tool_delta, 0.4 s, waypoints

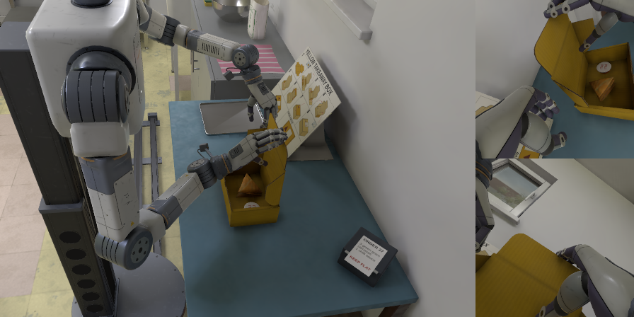R 161 730 868, 91 29 30, 28 -96 9, 96, tips 15 -12 123, 21 112 122, 4 109 125, -13 109 121, -28 104 102. L 130 779 1065, -6 100 -1, -76 -4 64, 35, tips 15 -22 124, 21 -72 125, 4 -72 125, -12 -72 122, -28 -74 109. Base. Camera 1761, 5 67 74, 100 -8 0

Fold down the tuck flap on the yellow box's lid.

R505466473502500500500t500500500i499489504m500497500r501496502l500499500 L499499501500500500501t500500500i500500500m499500499r500500500l500500500 B500500500
